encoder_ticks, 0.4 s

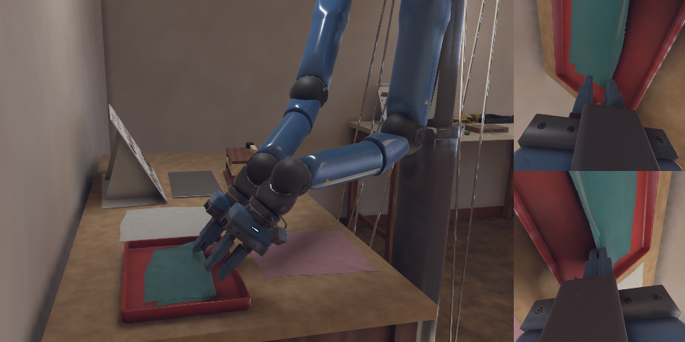R joints -47 29 40 -41 -50 -17, 559 135 29, 64 -4 -77, 76 -5 64, 2. L joints 18 0 86 18 -49 -118, 562 314 55, 65 -4 -76, -76 5 -65, 22. Torso joints 801. Base. Camera 745 1163 460, -29 -93 -24, -96 29 1
1513,2380,2506,1580,1484,1849,2,2249,2053,3024,2252,1488,701,22,801,0,0,2048

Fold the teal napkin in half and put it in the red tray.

1513,2379,2507,1580,1484,1849,0,2251,2047,3062,2246,1457,711,22,801,0,0,2048
